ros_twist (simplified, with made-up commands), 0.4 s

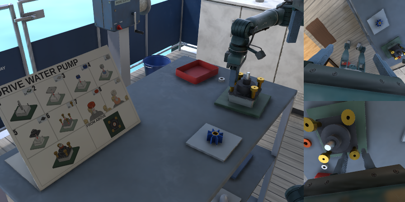R 451 -325 963, 0 0 -100, 54 84 0, 38. L 472 89 1268, 0 0 -100, 0 -100 0, 110. Base. Camera 860 672 1510, -8 -85 -53, -100 9 1

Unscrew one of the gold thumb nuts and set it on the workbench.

right_twist: {linear: {x: 0.002, y: 0.000, z: 0.001}, angular: {x: 0.00, y: 0.00, z: -2.23}}
right_gripper: {position: 0.038}
left_twist: {linear: {x: 0.000, y: 0.000, z: 0.000}, angular: {x: 0.00, y: 0.00, z: 0.00}}
left_gripper: {position: 0.110}
cmd_vel: {linear: {x: 0.000, y: 0.000}, angular: {z: 0.000}}
